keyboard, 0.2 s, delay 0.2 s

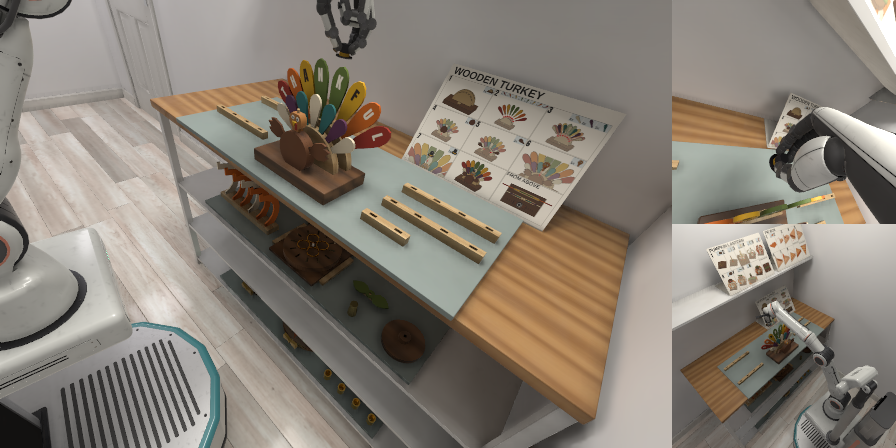R 27 137 804, 8 100 2, 95 -8 29, 12, tips 22 61 174, 31 96 180, 6 93 179, -14 57 94, -30 56 85. Base. Camera 1297, 8 65 76, 99 -12 0

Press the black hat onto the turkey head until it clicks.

> a18 r7 s33 q8 x12
